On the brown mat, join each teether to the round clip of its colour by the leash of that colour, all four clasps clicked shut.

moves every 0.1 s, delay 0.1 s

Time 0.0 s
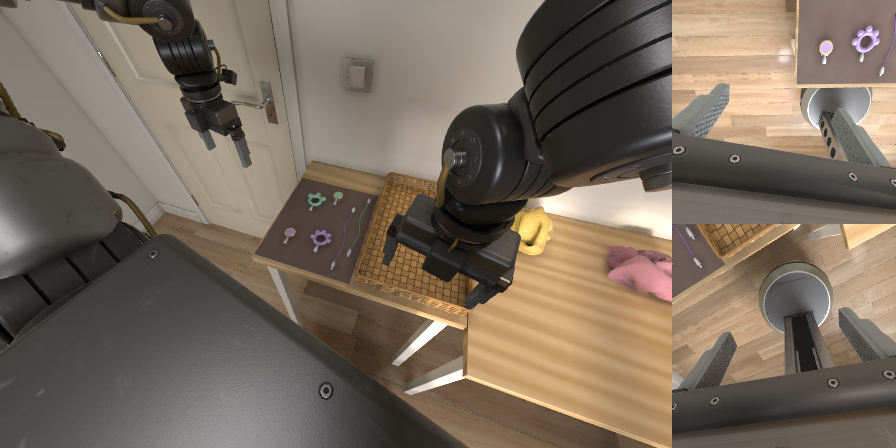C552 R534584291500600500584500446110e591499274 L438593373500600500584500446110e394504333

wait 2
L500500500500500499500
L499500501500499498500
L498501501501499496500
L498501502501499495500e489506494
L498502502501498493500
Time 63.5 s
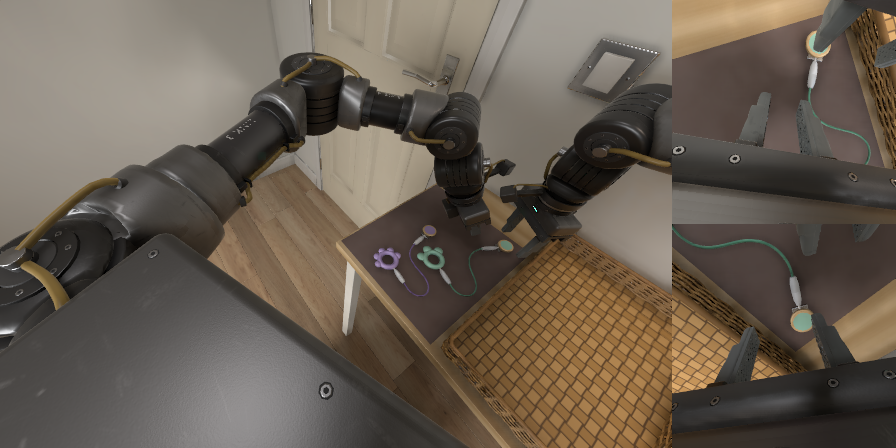C552 R598616328501600500492500600072e617526273 L579618346548588504509500400043e488547359

R475466474500500501538e502466484 L459471528499500508540
R477470476e499469486 L461471527500500507540
R481475480e498475489 L464474526500500507538
R486483486 L469477522500500506500
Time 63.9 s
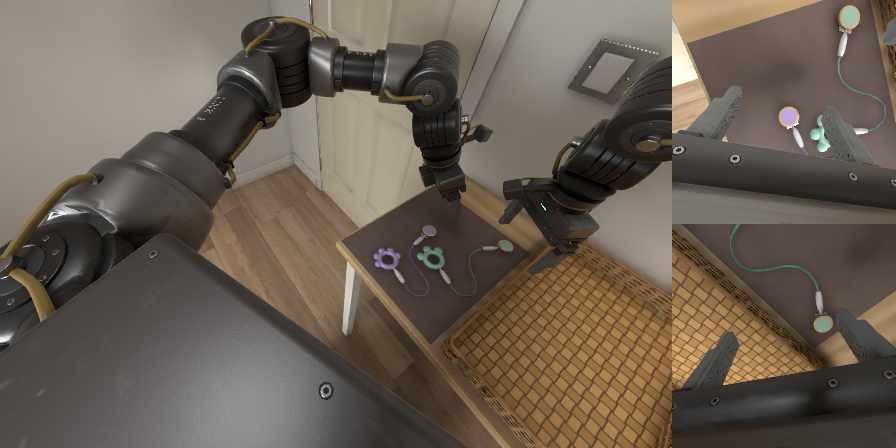C552 R590604319500600501492499600110e618514267 L563606356539592504509501400101e476537362

R492489492 L475482518499500505500
R497496496 L482488513
R499498499 L489492509500500502500
L495496504
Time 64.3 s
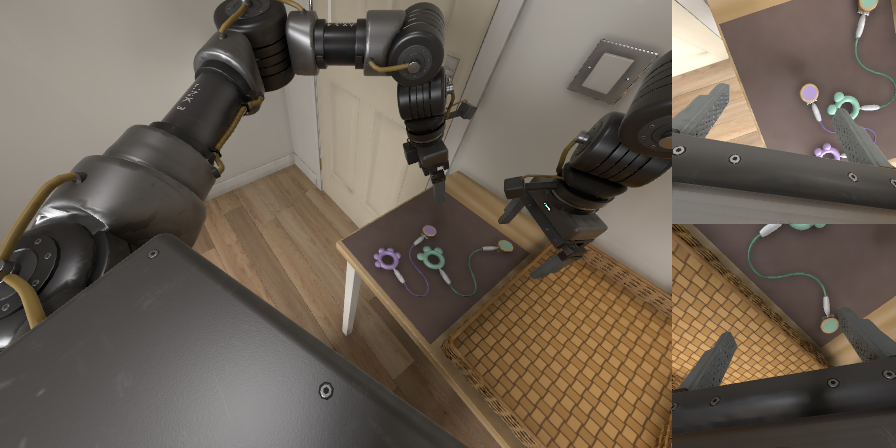C552 R587601317500600500492500600110e618512266 L555601362535594503509500400110e471533363

L498499501500500501500
L500500500
hold
hold
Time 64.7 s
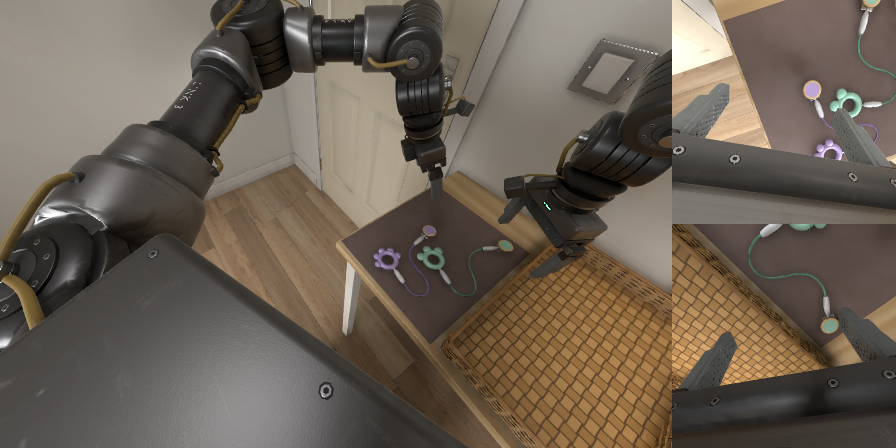C552 R587601317500600500492500600110e617512266 L555601362534594503508500400110e471533363

hold
hold
hold
hold
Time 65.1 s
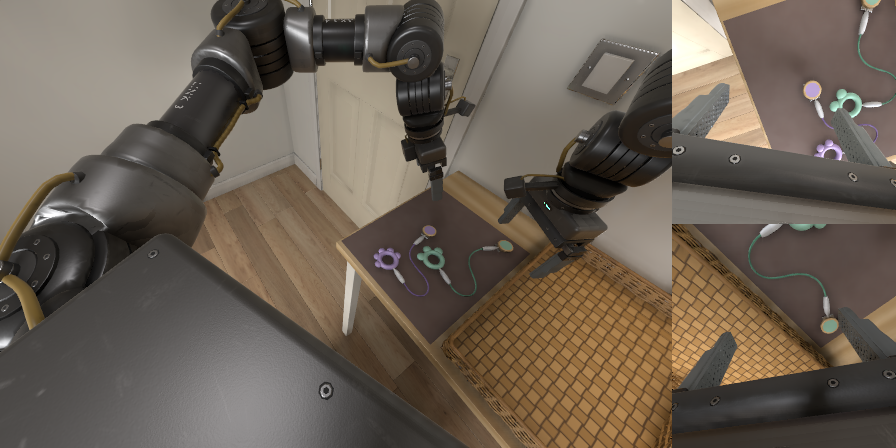C552 R587601317500600500492500600110e617512266 L555601362534594503508500400110e471533363

hold
hold
hold
hold
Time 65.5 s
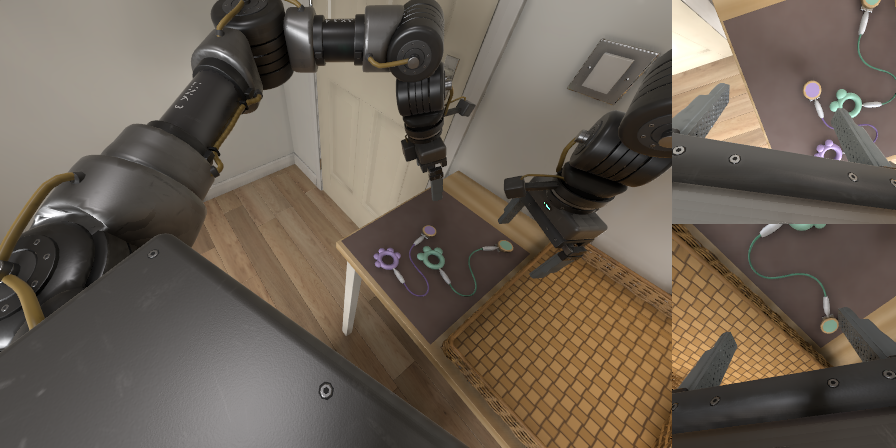C552 R587601317500600500492500600110e617512266 L555601362534594503508500400110e471533363

done
